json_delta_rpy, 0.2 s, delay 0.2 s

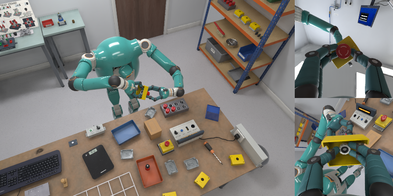R 507 7 449, 6 70 -71, 63 -58 -52, 21, tips 0 -19 145, 12 19 146, -12 20 146. L 513 48 409, -21 -96 18, 97 -23 -11, 26, tips 0 22 145, 12 -22 146, -12 -21 146. Base. Camera 1306 -321 1564, -53 25 -81, 41 91 1

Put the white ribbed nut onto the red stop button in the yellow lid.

{"right": {"position": {"x": 0.3, "y": -0.1, "z": 1.1}, "rotation": {"roll": -0.2, "pitch": 12.9, "yaw": -13.9}, "grip": 0.05}, "left": {"grip": 0.09}}
